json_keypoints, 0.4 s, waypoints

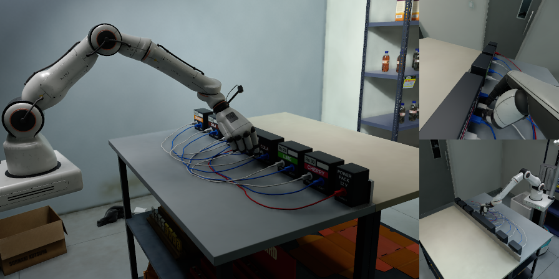R 762 -310 47, 39 -6 -92, -25 -97 -4, 3, tips 19 50 176, 23 85 178, 10 64 89, -15 61 80, -31 60 72. Base. Camera -146 -1286 492, 56 78 -28, 80 -60 -4
{"arm": {"points": [715.9, -302.2, 157.8, 765.1, -298.5, 47.8, 759.2, -320.7, 46.9], "thumb": [19.4, 50.1, 176.4], "index": [22.6, 84.6, 178.2], "middle": [9.7, 64.1, 89.2], "ring": [-14.7, 61.5, 79.7], "little": [-31.3, 59.5, 72.5]}, "base": [0.0, 0.0, 0.000]}

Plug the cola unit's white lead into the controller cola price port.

{"arm": {"points": [707.4, -301.2, 150.8, 756.7, -296.6, 40.7, 750.4, -320.7, 39.7], "thumb": [20.4, 48.0, 176.4], "index": [22.5, 85.0, 178.3], "middle": [8.7, 61.8, 99.4], "ring": [-13.7, 60.2, 86.0], "little": [-31.5, 57.4, 76.7]}, "base": [-0.2, 0.0, 0.000]}
